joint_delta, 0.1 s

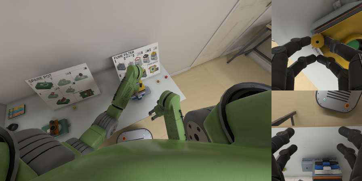R joints -3 -49 31 132 119 150 16, 233 -191 179, 0 0 -100, -26 97 0, 79, tips 18 -48 147, 18 47 146, -18 48 147, -18 -48 147. L joints -37 -2 43 67 127 139 -32, 426 -60 159, -1 0 -100, 96 -27 -1, 19, tips 19 18 146, 18 -17 146, -18 -7 143, -18 7 143. Torso joints 817. Base. Camera 94 -12 863, 44 -7 -89, -17 -99 0

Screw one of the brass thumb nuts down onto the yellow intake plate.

R500500500501500500501501t500500500i500500500m500500500r500500500 L497461554478508487242485t500485494i500519491m500510495r500490495 B500500500
